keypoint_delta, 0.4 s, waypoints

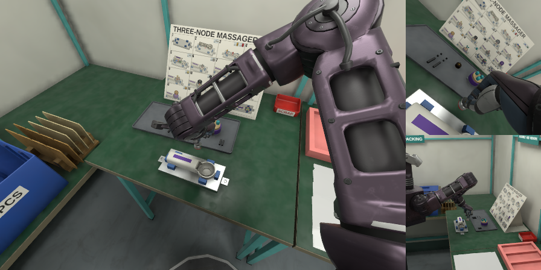R -15 430 350, 0 100 0, 37 0 93, 0, tips 13 31 105, 14 44 106, 5 37 61, -8 34 55, -18 33 49. Base. Camera 1315, 0 76 65, 100 0 0

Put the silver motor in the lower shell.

R524509430501499492504500500t501502499i500498500m500500501r500500500l500500500 B500500500
